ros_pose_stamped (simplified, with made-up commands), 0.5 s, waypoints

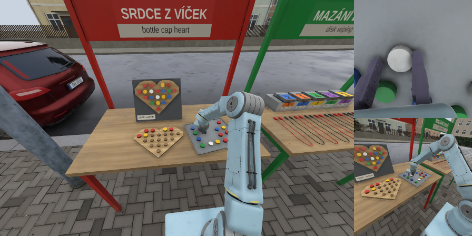R 640 -95 24, 23 -25 -94, -71 -70 2, 41. Base. Camera 26 176 658, 78 -8 -62, -10 -100 0
pose: {position: {x: 0.6403, y: -0.0955, z: 0.0244}, orientation: {x: 0.909, y: -0.379, z: 0.156, w: 0.074}}
gripper: {position: 0.0415}
base: {forward: 0.0000, left: 0.0000, turn_left: 0.000}

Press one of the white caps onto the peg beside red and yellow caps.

pose: {position: {x: 0.6401, y: -0.0957, z: 0.0245}, orientation: {x: 0.909, y: -0.380, z: 0.156, w: 0.074}}
gripper: {position: 0.0015}
